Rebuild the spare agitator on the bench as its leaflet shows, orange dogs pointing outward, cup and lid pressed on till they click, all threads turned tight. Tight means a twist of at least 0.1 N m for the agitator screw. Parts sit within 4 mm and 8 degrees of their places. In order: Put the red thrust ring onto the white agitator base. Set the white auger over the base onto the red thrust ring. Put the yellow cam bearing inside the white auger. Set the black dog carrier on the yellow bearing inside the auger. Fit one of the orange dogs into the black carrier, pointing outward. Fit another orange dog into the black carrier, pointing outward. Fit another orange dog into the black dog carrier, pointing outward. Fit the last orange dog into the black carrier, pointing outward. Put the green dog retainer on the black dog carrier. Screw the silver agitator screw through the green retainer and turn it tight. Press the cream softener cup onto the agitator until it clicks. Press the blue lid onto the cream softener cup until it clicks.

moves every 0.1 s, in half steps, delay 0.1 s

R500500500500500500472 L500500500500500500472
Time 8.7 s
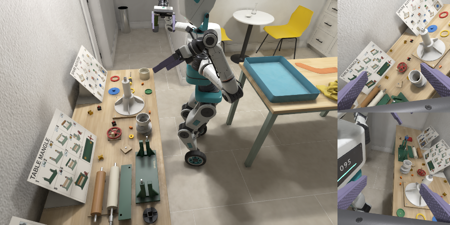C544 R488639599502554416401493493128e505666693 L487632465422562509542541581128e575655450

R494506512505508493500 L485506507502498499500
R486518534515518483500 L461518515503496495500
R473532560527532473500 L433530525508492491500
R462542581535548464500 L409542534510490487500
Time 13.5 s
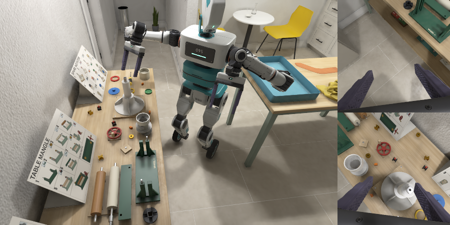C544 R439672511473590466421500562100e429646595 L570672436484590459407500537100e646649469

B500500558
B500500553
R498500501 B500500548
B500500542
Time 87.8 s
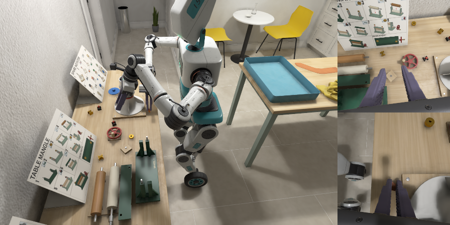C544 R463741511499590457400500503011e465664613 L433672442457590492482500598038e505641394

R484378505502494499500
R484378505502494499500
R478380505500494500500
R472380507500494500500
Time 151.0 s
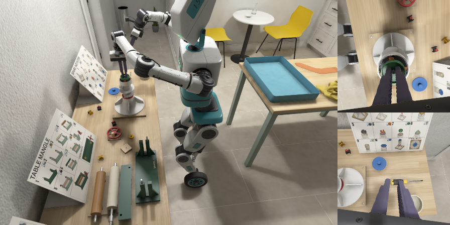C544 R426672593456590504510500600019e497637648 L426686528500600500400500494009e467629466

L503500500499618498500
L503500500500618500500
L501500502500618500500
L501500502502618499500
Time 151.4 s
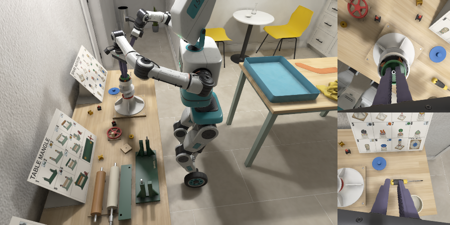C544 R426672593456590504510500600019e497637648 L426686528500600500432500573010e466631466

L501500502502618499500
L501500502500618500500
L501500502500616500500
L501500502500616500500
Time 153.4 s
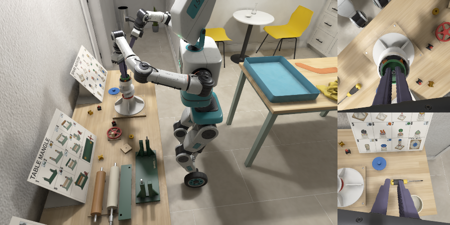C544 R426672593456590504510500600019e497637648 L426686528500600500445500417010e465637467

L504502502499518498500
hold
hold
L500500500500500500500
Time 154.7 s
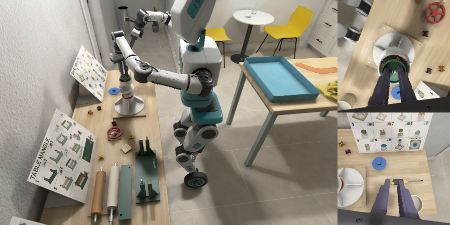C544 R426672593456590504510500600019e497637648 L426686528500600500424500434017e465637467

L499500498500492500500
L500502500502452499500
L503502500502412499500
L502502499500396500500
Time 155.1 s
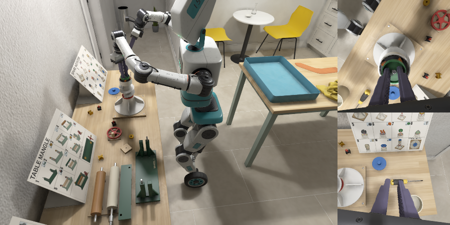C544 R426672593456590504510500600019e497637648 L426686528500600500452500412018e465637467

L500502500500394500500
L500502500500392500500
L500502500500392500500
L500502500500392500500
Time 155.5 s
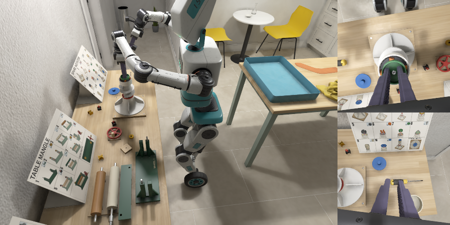C544 R426672593456590504510500600019e497637648 L427686528500600500521500402017e465637466

L500502500502392499500
L498502501500392500500
L500502500500392500500
L501502502500392500500
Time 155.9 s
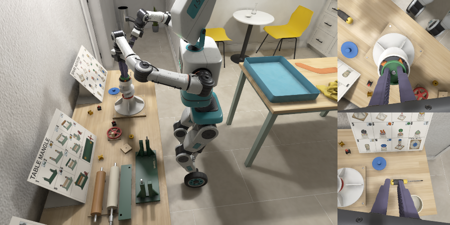C544 R426672593456590504510500600019e497637648 L427686528500600500586500449018e465636466

L500502500500392500500
L500502500500392500500
L500502500500392500500
L497502500500392500500
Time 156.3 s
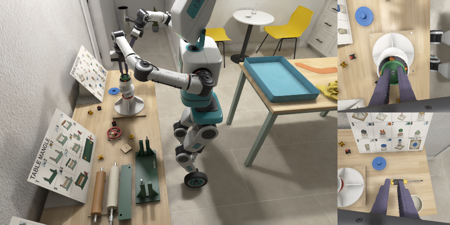C544 R426672593456590504510500600019e497637648 L427686528500600500592500539018e466634466

L497502500500392500500
L500502500500392500500
L500502500500392500500
L500502500500392500500
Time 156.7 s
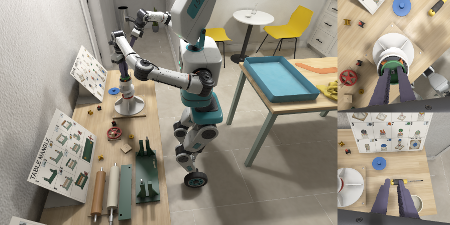C544 R426672593456590504510500600019e497637648 L426686528500600500534500594018e466633466

L500502500500392500500
L500502500500394500500
L500502500500394500500
L500502500500392500500
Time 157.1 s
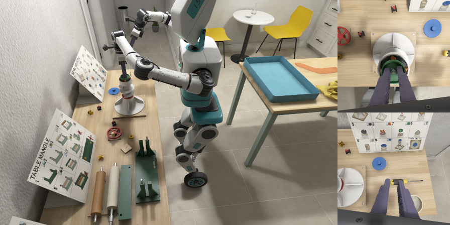C544 R426672593456590504510500600019e497637648 L426686528500600500464500593018e466632466

L500502500500400500500
L500502500500438500500
L500502500500478500500
hold
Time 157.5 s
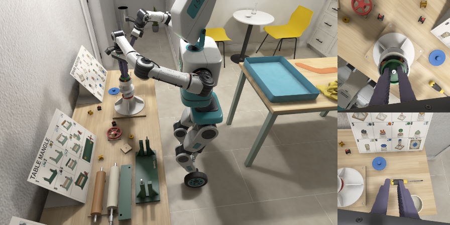C544 R426672593456590504510500600019e497637648 L427686528500600500418500557018e467631466

hold
L500502500500502500483
hold
hold
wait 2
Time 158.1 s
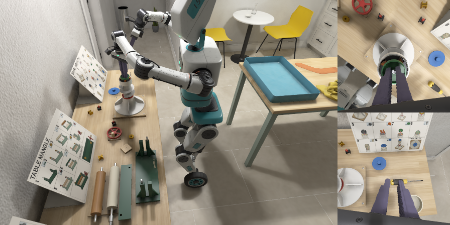C544 R426672593456590504510500600019e497637648 L426686528500600500418500557010e467631466

hold
L501502502500508497500
L501502502500548497500
L500502500500592500500
L500502500500612500500
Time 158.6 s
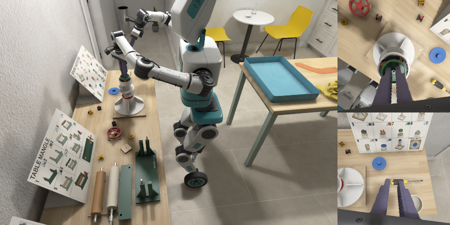C544 R426672593456590504510500600019e497637648 L426686528501600500428500569010e466631466

L500502500500614500500
L501502502500614500500
L501502502502616499500
L501502502502616499500
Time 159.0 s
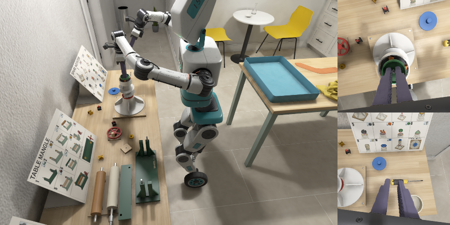C544 R426672593456590504510500600019e497637648 L426686528500600500503500600010e466633466

L500504503500616500500
L500504503500616500500
L501504504500616500500
L501504504500616500500
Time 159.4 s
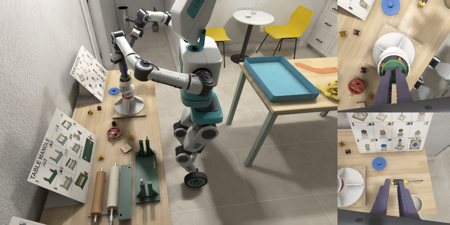C544 R426672593456590504510500600019e497637648 L426686528500600500578500562010e466634466

L501504504502616499500
L502504503502616499500
L502504503500608500500
L504504505500568500500
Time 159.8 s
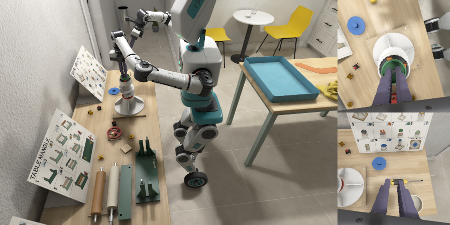C544 R426672593456590504510500600019e497637648 L426686528500600500598500481010e465635466

hold
hold
hold
L504504505500526497500
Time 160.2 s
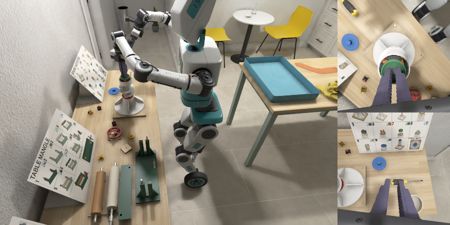C544 R426672593456590504510500600019e497637648 L426686528499600500589500454010e465636466

L504504505500548497500
L504504505502554499500
L504504505502556499500
L504504505500556500500
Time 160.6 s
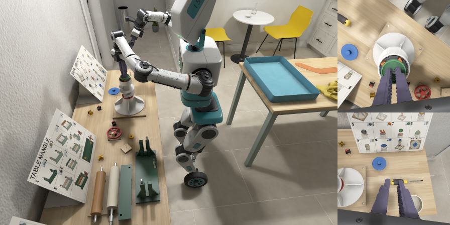C544 R426672593456590504510500600019e497637648 L426686528500600500573500432010e465636466

L505504503500554500500
L500500500500488500500
hold
hold
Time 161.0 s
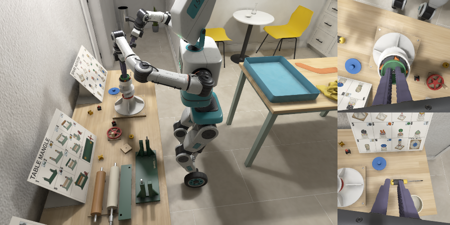C544 R426672593456590504510500600019e497637648 L426686528500600500558500418010e465636466

hold
hold
L500500500500532500500
L500500500500562500500
L500500500500572500500
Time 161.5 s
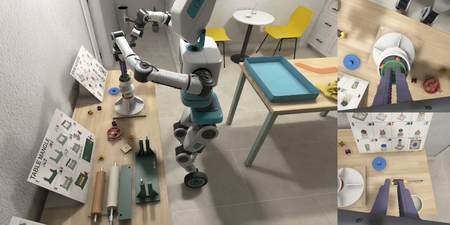C544 R426672593456590504510500600019e497637648 L426686528500600500554500416010e465636466

L500500500500572500500
L500500500500574500500
L500500500500574500500
L500500500500572500500
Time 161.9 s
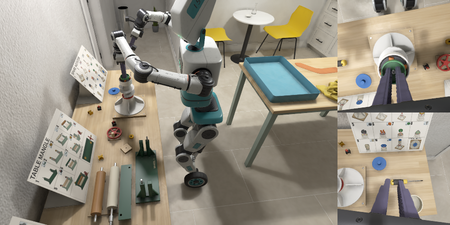C544 R426672593456590504510500600019e497637648 L426686528500600500502500400010e465637466

L500500500500568500500
L500500500500542500500
L500500500500514500500
hold
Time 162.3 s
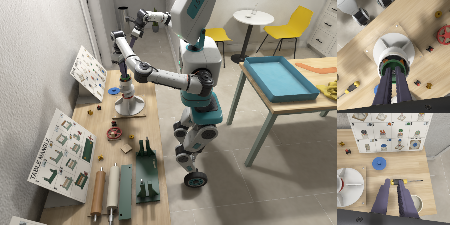C544 R426672593456590504510500600019e497637648 L426686528500600500458500409009e465637466

hold
L500500500500500500510
hold
hold
hold
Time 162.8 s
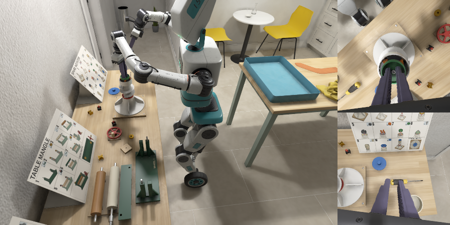C544 R426672593456590504510500600019e497637648 L426686528500600501458500409019e465637466

L500490500
L500472500
L500460500e509466508
L500462500e509462511
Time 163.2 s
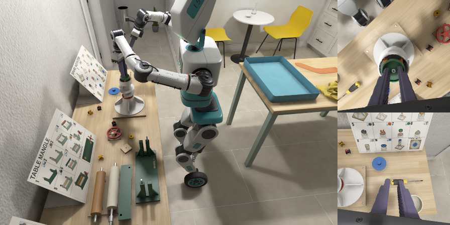C544 R426672593456590504510500600019e497637648 L426683528500600501458500409019e465636467

L500474500
hold
L500498500
hold
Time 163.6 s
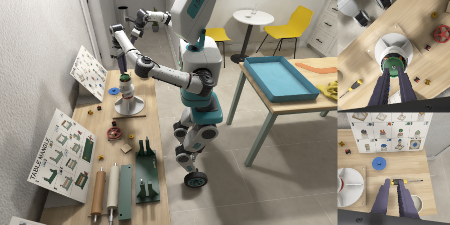C544 R426672593456590504510500600019e497637648 L426677528500600501458500409019e467631468

hold
R508524517499504498540 L501500482500478503500
R518550532499510498540 L503498462499452506500e503484452
R526576549500516497540 L504496441499428508500e511470430
R533592561499518496540 L506494427502410512500
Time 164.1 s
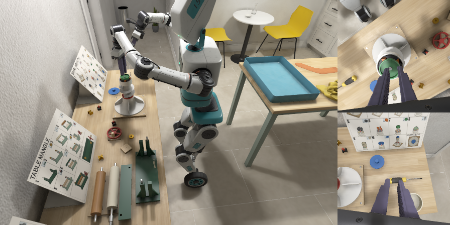C544 R428677596457590505513501599019e500640650 L426677524498600500474499403019e467629463

R535600567498518497540 L506496421504402512500
R534602565499520498540 L506496421507400512500
R535604564500520497540 L506494421510400513500
R534602562500520497538 L506494421512400511500
